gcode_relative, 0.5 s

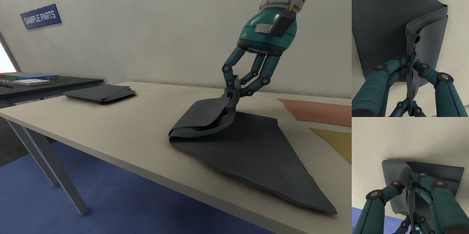R 588 -195 911, 10 24 -97, -38 -89 -26, 0, tips 0 -12 144, 12 4 145, -12 3 145. L 475 -149 908, 10 23 -97, 38 89 25, 1, tips 0 12 145, 12 -6 146, -12 -6 145. Base. Head 0 26. Camera 192 -1 973, 90 0 -44, 0 -100 0

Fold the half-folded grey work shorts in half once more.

T2 G91 G1 X0.0 Y0.0 Z0.0 A0.0 B0.0 C0.0 S0.0
M100 (base) -23.8 -55.8 0.0
